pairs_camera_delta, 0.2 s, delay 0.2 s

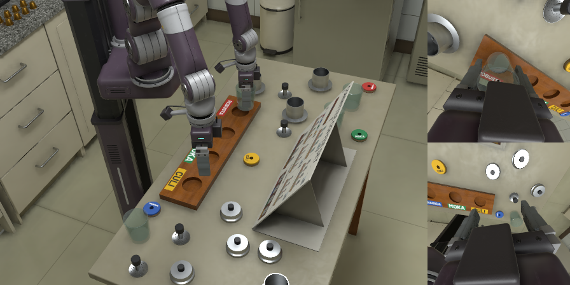R -20 36 1285, 7 74 67, -6 68 -73, 94. L 113 -158 1730, 6 73 68, -5 68 -73, 71. Base. Camera 1137, -7 -74 -67

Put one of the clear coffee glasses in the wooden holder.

R: position x=+0 y=-1 z=+0 rotation rx=-0.1 ry=+0.0 rz=+0.0 | L: position x=+0 y=+3 z=+2 rotation rx=-0.3 ry=+0.1 rz=+0.0 grip=-13 | base forward=+0 left=+0 turn_left=+0.0
